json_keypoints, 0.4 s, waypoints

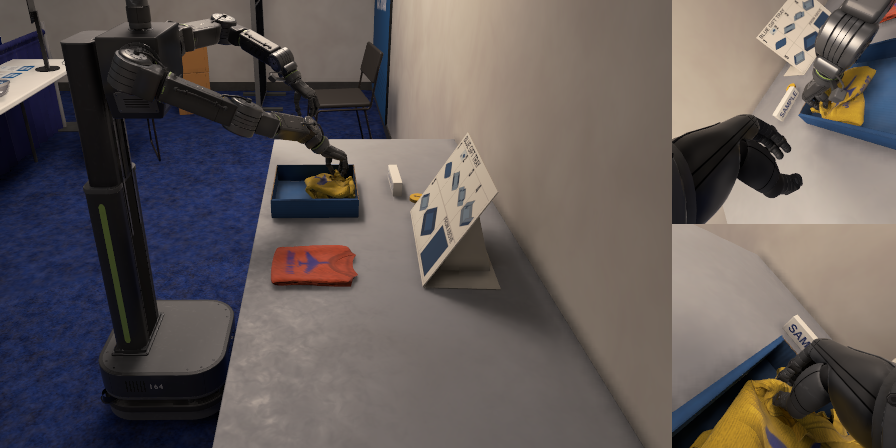R 621 91 46, 8 2 -100, 97 22 9, 3, tips 8 27 103, 17 41 105, 4 44 106, -11 46 104, -25 46 93. L 508 262 202, 0 0 -100, -89 45 0, 29, tips 13 -19 104, 18 -60 105, 3 -60 105, -10 -60 102, -23 -62 92. Base. Camera 572 -1737 808, 2 89 -46, 100 -2 1
{"right": {"points": [610.6, 89.2, 165.3, 609.5, 88.7, 44.8, 632.0, 93.6, 46.8], "thumb": [8.2, 26.8, 103.4], "index": [16.6, 41.3, 104.8], "middle": [4.1, 43.8, 106.2], "ring": [-11.4, 45.8, 103.5], "little": [-24.5, 45.6, 92.9]}, "left": {"points": [508.6, 261.4, 322.4, 486.8, 272.5, 202.4, 530.2, 250.7, 202.3], "thumb": [12.9, -18.5, 104.4], "index": [18.0, -59.8, 105.2], "middle": [3.2, -59.6, 104.9], "ring": [-10.2, -59.8, 102.0], "little": [-23.5, -61.8, 91.9]}, "base": [0.0, 0.0, 0.000]}

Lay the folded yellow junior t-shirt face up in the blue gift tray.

{"right": {"points": [608.4, 88.6, 165.1, 593.4, 84.9, 42.9, 648.0, 96.9, 48.7], "thumb": [13.2, 15.7, 104.1], "index": [17.3, 63.5, 104.6], "middle": [3.7, 63.2, 105.1], "ring": [-10.6, 61.7, 102.6], "little": [-23.5, 62.6, 91.9]}, "left": {"points": [508.7, 261.1, 322.3, 486.9, 272.3, 202.3, 530.2, 250.5, 202.2], "thumb": [12.9, -18.6, 104.4], "index": [17.2, -60.3, 105.2]}, "base": [0.1, 0.2, 0.000]}
